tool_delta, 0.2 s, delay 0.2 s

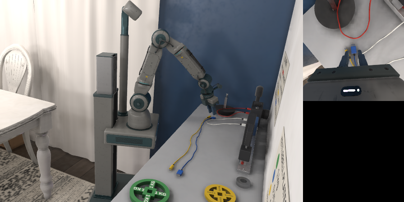R 410 548 1435, 36 91 21, 48 1 -88, 27. Base. Camera 599, 2 33 94, 100 -6 0

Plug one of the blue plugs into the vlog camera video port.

R500501531501500497500 B500500500
